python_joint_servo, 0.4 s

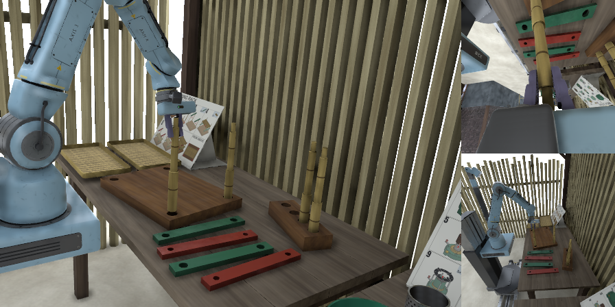R joints -9 17 10 123 -45 59 -68, 437 50 1024, 0 -34 -94, 100 2 -1, 19. Torso joints 538. Base. Camera -93 -967 1308, 56 78 -28, 82 -57 8
arm.servo_j([-0.149, 0.299, 0.175, 2.140, -0.778, 1.033, -1.193])
arm.gripper.move(0.019)
torso.move(0.538)
base.move(0.000, 0.000, 0.000)

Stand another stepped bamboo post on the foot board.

arm.servo_j([-0.165, 0.338, 0.166, 2.161, -0.799, 0.979, -1.119])
arm.gripper.move(0.000)
